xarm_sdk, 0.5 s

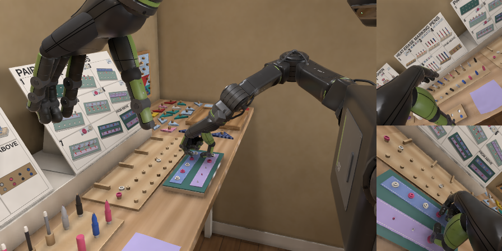R 461 -218 30, 0 0 -100, 100 2 -1, 9, tips 18 30 107, 18 64 108, 7 43 74, -10 40 66, -21 39 59. L 423 285 327, 0 0 -100, -100 0 0, 96, tips 15 12 123, 21 -106 124, 4 -106 125, -13 -107 122, -28 -104 102. Base. Camera 214 566 435, 31 -89 -34, -94 -33 0
right.set_servo_cartesian([461.1, -217.6, 29.5, -179.7, 0.2, 91.1])
right.set_gripper_position(79)
right.move_thumb(17.9, 29.8, 106.6)
right.move_index(17.6, 64.3, 107.7)
right.move_middle(6.5, 43.0, 73.6)
right.move_ring(-9.9, 40.1, 65.9)
right.move_little(-21.1, 39.2, 59.2)
left.set_servo_cartesian([423.1, 284.6, 327.1, 179.9, 0.0, -90.0])
left.set_gripper_position(850)
left.move_thumb(15.0, 12.0, 123.1)
left.move_index(21.1, -105.7, 124.2)
left.move_middle(4.0, -106.2, 125.3)
left.move_ring(-12.5, -106.9, 121.5)
left.move_little(-28.1, -104.4, 102.2)
base.move(0.0, 0.0, 0.0)

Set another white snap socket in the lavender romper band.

right.set_servo_cartesian([538.9, -201.4, 29.3, -180.1, -0.3, 110.6])
right.set_gripper_position(81)
right.move_index(17.6, 64.1, 107.6)
right.move_middle(6.5, 43.1, 73.8)
right.move_little(-20.8, 39.1, 59.3)
left.set_servo_cartesian([423.5, 284.5, 326.9, 179.9, -0.1, -90.0])
base.move(0.0, -0.1, 0.0)
